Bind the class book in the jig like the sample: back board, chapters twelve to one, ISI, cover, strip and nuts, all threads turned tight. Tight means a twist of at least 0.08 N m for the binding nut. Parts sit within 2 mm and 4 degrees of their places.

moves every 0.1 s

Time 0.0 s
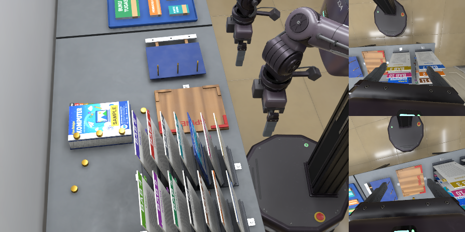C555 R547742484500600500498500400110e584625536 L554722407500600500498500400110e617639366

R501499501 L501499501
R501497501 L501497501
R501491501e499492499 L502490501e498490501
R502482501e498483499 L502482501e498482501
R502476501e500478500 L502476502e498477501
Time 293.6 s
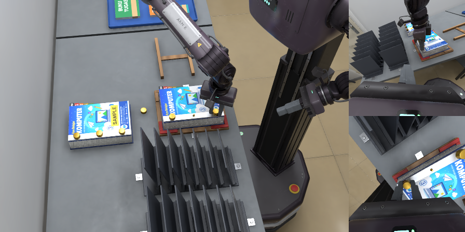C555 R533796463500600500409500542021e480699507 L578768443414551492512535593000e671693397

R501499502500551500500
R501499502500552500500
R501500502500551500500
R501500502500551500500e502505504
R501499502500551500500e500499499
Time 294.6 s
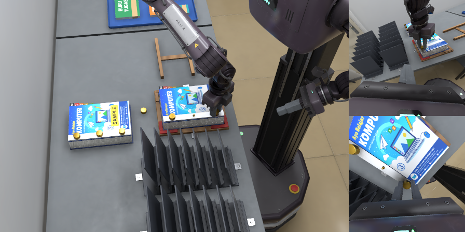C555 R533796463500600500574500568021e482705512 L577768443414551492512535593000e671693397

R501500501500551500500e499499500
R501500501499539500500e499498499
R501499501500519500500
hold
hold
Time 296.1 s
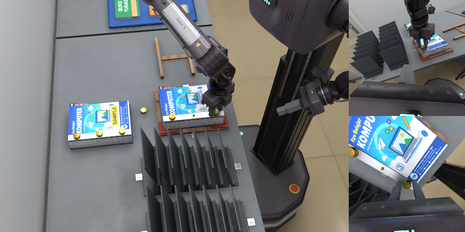C555 R533796463500600500563500578031e480700508 L577768443414551492512535593000e671693397

R500500501500450500500
R500500502500450500500e498484487
R500499501500449500500
R500499501500449500500
R501499501499450500500
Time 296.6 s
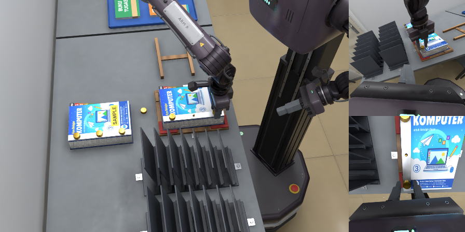C555 R533796463500600501472499596031e480692501 L578768443414551492512535593000e671693397

R500499501499450500500e500483487
R500500501500449500500
R500500501500449500500
R500499501500450500500
R501499502500450500500e502492493
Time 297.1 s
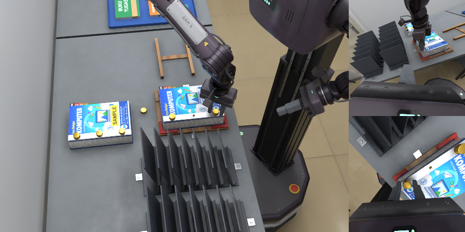C555 R533796463500600500405500532031e481684494 L578768443414551492512535593000e671693397

R500500501500450500500e501497497
R500500501500450500500e499499500
R500499501500450500500e499500501
R500499501500450500500e500499500
R500500501500449500500e499500501
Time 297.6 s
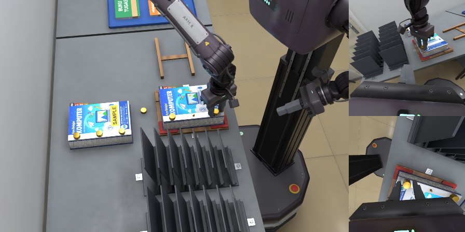C555 R533796463500600500419500441031e481683493 L578768443414551492512535593000e671693397

R500500501500449500500e500500500
R501500501500450500500e499501501
R501499501500450500500
R500499502500450500500
R500499501500449500500
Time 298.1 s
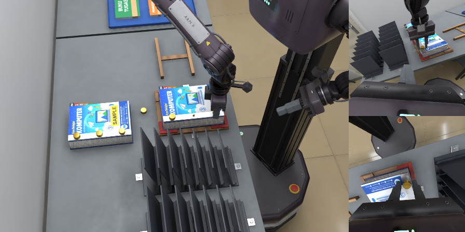C555 R533796463500600500503500400031e482680490 L577768443414551492512535593000e671693397

R500500501500453500500
R500500502500471500500
R500499502500490500500
hold
hold
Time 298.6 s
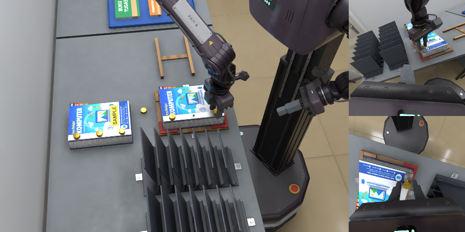C555 R533796463500600500547500412031e484675486 L578768443414551492512535593000e671693397

R501500501500500500469
hold
hold
hold
hold
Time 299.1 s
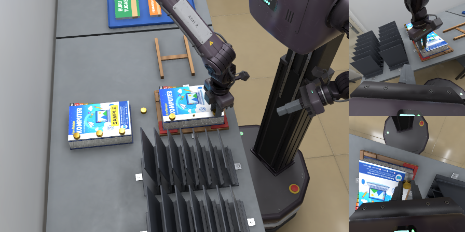C555 R533796463500600500547500412020e484676486 L578768443414551492512535593000e671693397

hold
R500500501500504500500
R500500501500522500500
R500500501499542500500
R500500501499550500500
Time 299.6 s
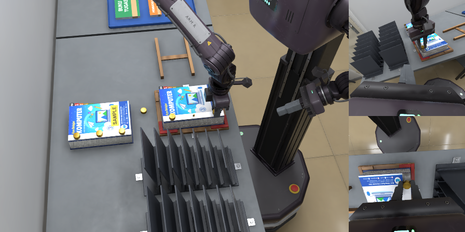C555 R533796463500600500506500400020e482679489 L578768443414551492512535593000e671693397

R500500501500551500500
R500500501500551500500
R500500501499551500500
R500500502499552500500
R500500502500552500500
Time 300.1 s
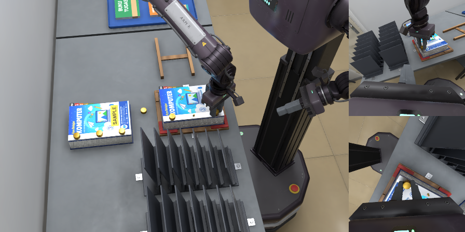C555 R533796463500600500420500440020e480689498 L578768443414551492512535593000e671693397

R500500502500551500500
R500500502500551500500
R500500502500551500500
R500500502500551500500
R501500502500551500500e502512510
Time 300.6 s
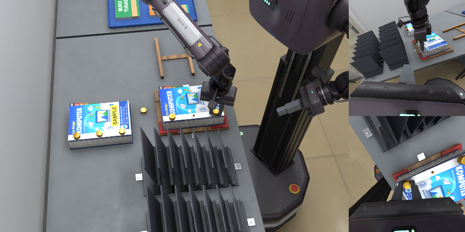C555 R533796463500600500406500533020e480697506 L578768443414551492512535593000e671693397

R501500502500552500500
R501500502500552500500
R501500502500551500500
R501500502500551500500
R501500502500551500500e503508506
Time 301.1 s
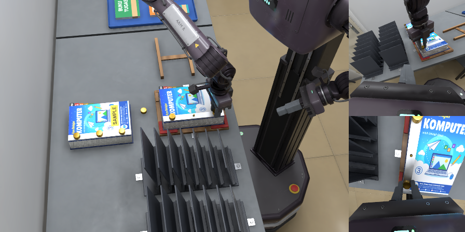C555 R533796463500600500475500597020e482705512 L577768443414551492512535593000e671693397

R501500502500551500500e500500500
R501500501500551500500
R501500501500551500500e499500500
R501500501500552500500e498499500
R501500501500552500500e499498498
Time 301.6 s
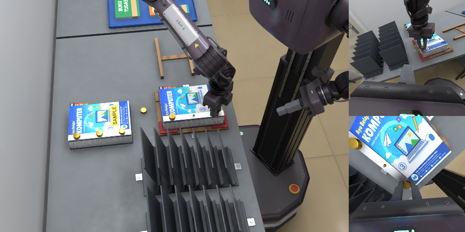C555 R533797463500600500567500574020e482705512 L577768443414551492512535593000e671693397

R501500501500551500500e500501501
R501500501500551500500e499500501
R501500501499548500500e500500500
R501500501500530500500
R501500501500511500500
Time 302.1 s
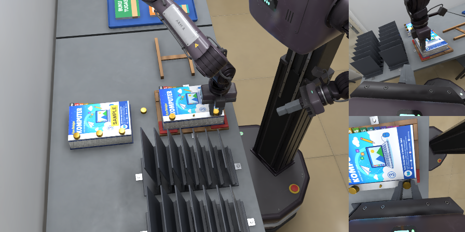C555 R533797463500600500600500509020e482706512 L577768443414551492512535593000e671693397

hold
hold
R500500501500499500510
hold
hold
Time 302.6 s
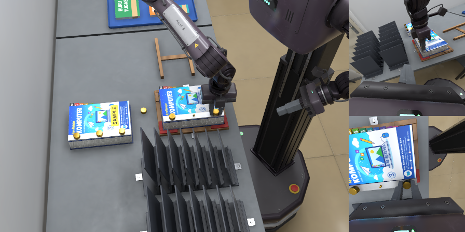C555 R533797463500600500600500509020e482706512 L578768443414551492512535593000e671693397

hold
hold
hold
R501499501500497500500
R501499501500479500500
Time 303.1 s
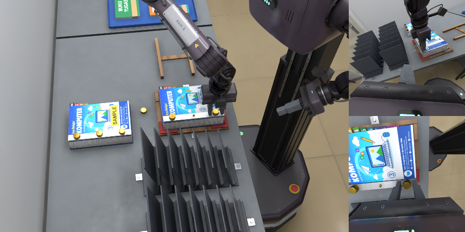C555 R533797463500600500599500515030e482706512 L578768443414551492512535593000e671693397

R500499501499459500500
R500500501500450500500e495485490
R500500501500449500500
R500500501500449500500
R501499501500448500500
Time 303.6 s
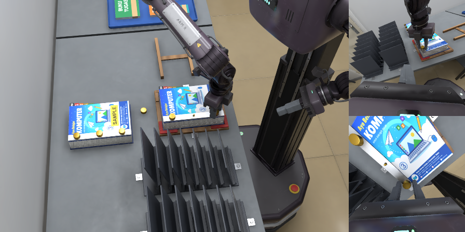C555 R533797463500600500546500589030e480699507 L578768443414551492512535593000e671693397

R500499501500448500500e497484487
R500499501500449500500
R500500501500449500500
R500500501500449500500e499484487
R500499502500449500500
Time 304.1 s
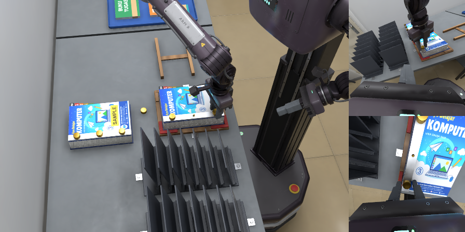C555 R533797463500600501460499592030e480691500 L578768443414551492512535593000e671693397

R501499501500448500500
R501500501500448499500e502482485
R500500501500449499500
R500499501500449500500e501492494
R500499502499449500500e500496499
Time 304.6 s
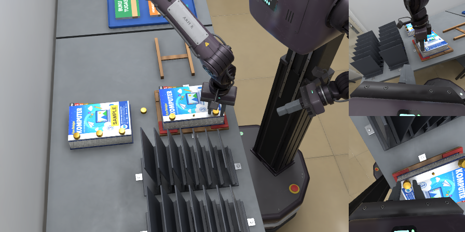C555 R533797463500600501402500518030e481683493 L578768443414551492512535593000e671693397

R500500502499449500500e500499500
R500500501500449500500e500502501
R500499501500448500500e501499499
R500499501500448500500e500501501
R501500501500449500500e500499499
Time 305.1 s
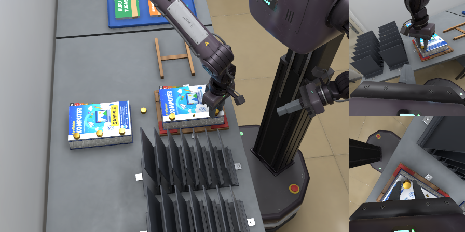C555 R533797463500600500438500422030e481683493 L578768443414551492512535593000e671693397

R500500501500449500500e500499499
R500499501500448500500e500501501
R500499502500448500500e500499500
R500500501500449500500
R500500501500452500500
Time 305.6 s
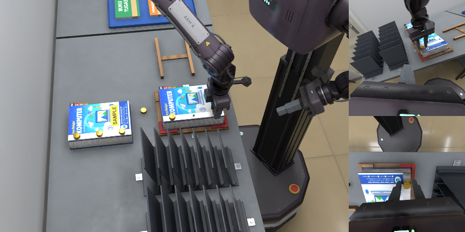C555 R533797463500600500530500405030e481681491 L577768443414551492512535593000e671693397

R501499501500470500500
hold
R500500502
hold
hold
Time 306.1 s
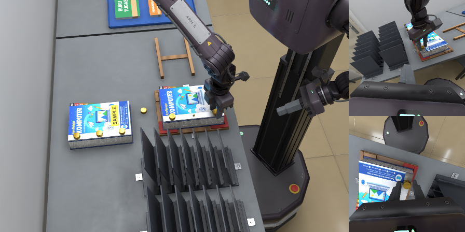C555 R533797463500600500546500411030e482678489 L578768443414551492512535593000e671693397

hold
R500499501500500500470
hold
hold
R500500501
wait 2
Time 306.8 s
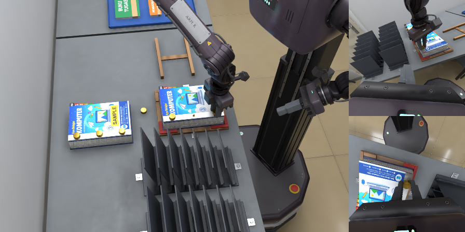C555 R533796463500600500546500411020e482678489 L578768443414551492512535593000e671693397

R500500501499512500500
R500500501499532500500
R500500501500547500500
R500500501500551500500
R500500501499551500500
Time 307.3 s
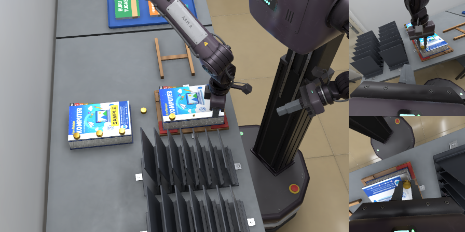C555 R533796463500600500477500403020e480684494 L577768443414551492512535593000e671693397

R500500501499551500500
R500500501500552500500
R500500501500552500500
R500500501500551500500
R500500501500551500500
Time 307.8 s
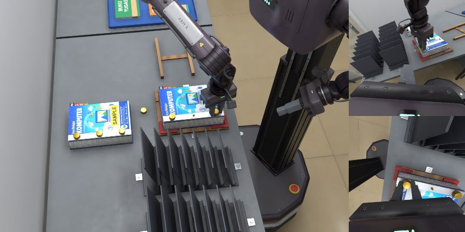C555 R533797463500600501406500465020e480694503 L578768443414551492512535593000e671693397

R500500501500552500500
R500500501500552500500
R500500501499551500500
R501500501500551500500e503511509
R501500501500551500500
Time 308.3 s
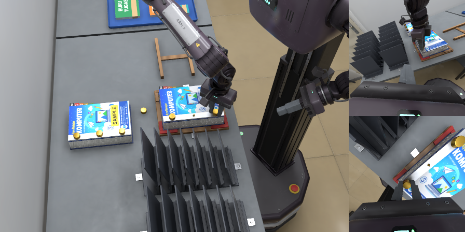C555 R533797463500600501419500559020e481702509 L578768443414551492512535593000e671693397

R501500501500551500500
R501500501500552500500
R501500502500552500500e501503501
R501500501500551500500
R501500501500551500500e500499499
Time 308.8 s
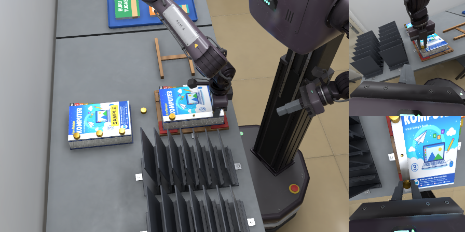C555 R533797463500600500504500600020e482706513 L577768443414551492512535593000e671693397

R501500501500552500500e500499499
R501500501500551500500e499498498
R501500501500551500500e500501500
R501500501500551500500e501502501
R501500501500552500500e500501501
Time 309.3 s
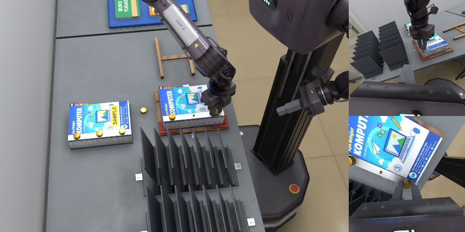C555 R533797463500600500585500552020e482706513 L577768443414551492512535593000e671693397

R501500501500552500500e500500500
R500500501500540500500e498496498
R500500501500519500500
hold
hold
R500500501500500500510
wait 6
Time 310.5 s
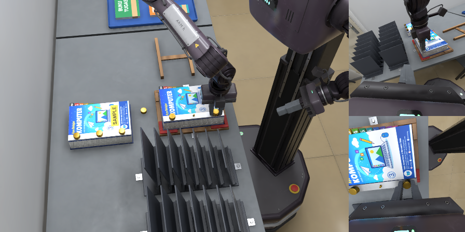C555 R533797463500600500600500508020e482705512 L578768443414551492512535593000e671693397

hold
hold
hold
R501500502500496500500
R501500502500478500500
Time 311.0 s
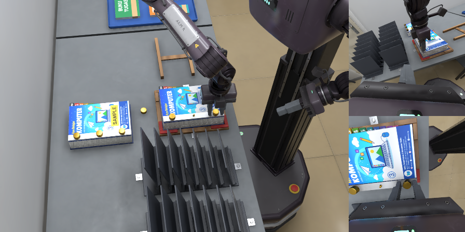C555 R533797463500600500599500511030e482705512 L577768443414551492512535593000e671693397

R501499501499459500500e496488492
R500499501500450500500
R500499501500449500500
R500500501500449499500
R500500501500449500500e497484487
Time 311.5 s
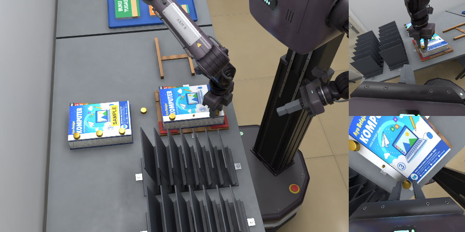C555 R533797463500600500554499584030e480698507 L578768443414551492512535593000e671693397

R500499501500449500500
R501499501500448500500
R500500501500448500500
R500500501500449500500e500484486
R500499501499449500500
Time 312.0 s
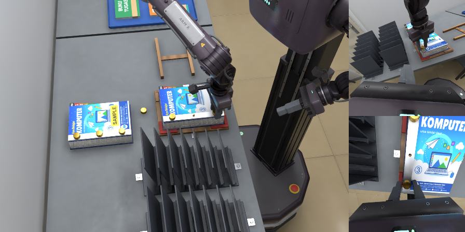C555 R533797463500600501460499592030e480690499 L578768443414551492512535593000e671693397

R500499502500449500500
R501499502500449500500e504483484
R500499501500449500500e502488490
R500500501500449500500e501492494
R500500501500448500500e500500500
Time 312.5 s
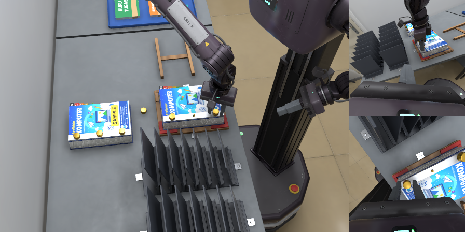C555 R533797463500600500402499518030e481683493 L578768443414551492512535593000e671693397

R500499501500448500500e500500500
R500500502500449500500e500500500
R500500501500449500500e499500501
R500500501500449500500e499501502
R500499501500448500500e499501502
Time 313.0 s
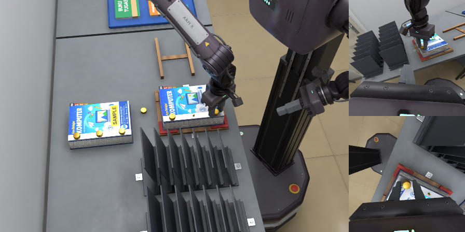C555 R533797463499600500430500428030e481683493 L578768443414551492512535593000e671693397

R501499501500448500500e499500501
R501500501500449500500e500499499
R500500501500449500500
R500500501500449500500
R500499501500452500500
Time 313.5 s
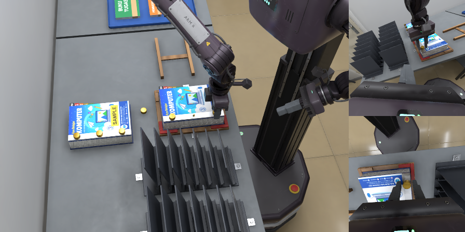C555 R533797463500600500521500402030e482680490 L577768443414551492512535593000e671693397

R500499501500470500500
hold
hold
hold
R500500502500500500500
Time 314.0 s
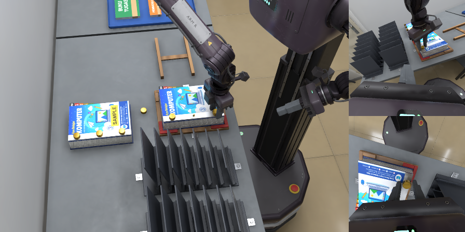C555 R533797463500600500546500411030e483677488 L577768443414551492512535593000e671693397

R501500501500500500470
hold
hold
hold
hold
hold
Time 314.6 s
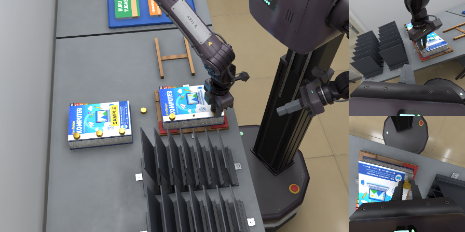C555 R533797463500600500546500411020e483677488 L577768443414551492512535593000e671693397

R500499501500503500500
R500499501500522500500
R500499501500541500500
R500499501500550500500
R500499501499552500500
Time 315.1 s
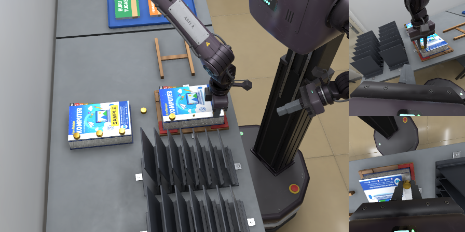C555 R533797463500600500495500400020e481682492 L578768443414551492512535593000e671693397

R500500501499551500500
R500500501500551500500
R500500502500551500500
R500500502500552500500
R500500502500552500500
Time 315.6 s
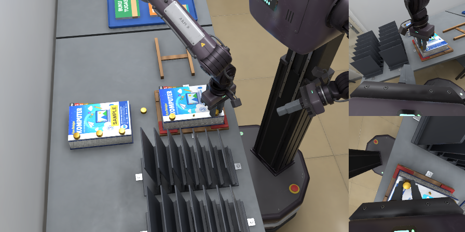C555 R533797463500600500414500449020e480692501 L578768443414551492512535593000e671693397

R500500502500551500500
R500500502500551500500
R500500502500551500500
R501500502500551500500e502511509
R501500502500551500500
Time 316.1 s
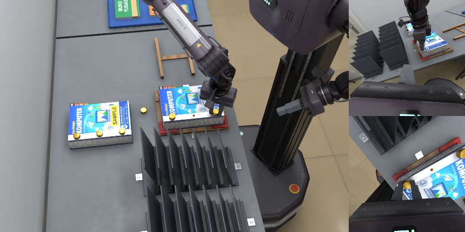C555 R533797463500600500409500542020e480700508 L578768443414551492512535593000e671693397

R501500502500552500500
R501500502500552500500
R501500502500551500500
R501500502500551500500e502505503
R501500502500552500500e500500499
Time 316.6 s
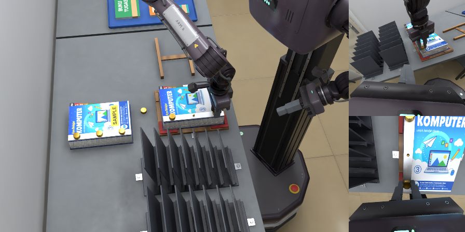C555 R533797463500600500476500597020e482706513 L577768443414551492512535593000e671693397

R501500501500551500500e500499498
R501500501500551500500e500500500
R501500501500551500500e501502501
R501500501500552500500e500500500
R501500501500552500500e500500500
